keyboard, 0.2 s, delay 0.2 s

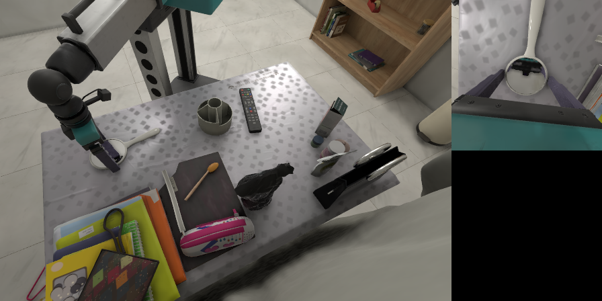R -358 593 346, 0 100 0, 57 0 -82, 122. Camera 608, 3 85 52, 100 -3 0

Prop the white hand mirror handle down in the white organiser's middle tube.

> r6 x18
